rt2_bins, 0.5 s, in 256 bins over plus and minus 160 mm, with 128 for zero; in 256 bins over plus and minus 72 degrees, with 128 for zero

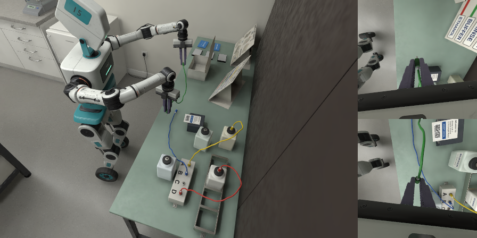R 543 -176 280, 0 -4 -100, 93 -37 1, 14. L 592 270 317, 11 -20 -97, 99 7 9, 14. Base. Camera 665 -1038 1217, -4 65 -76, 99 11 5

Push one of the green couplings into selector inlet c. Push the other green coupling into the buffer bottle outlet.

0 174 120 175 164 116 111 255 109 122 193 103 130 174 255 128 128 128
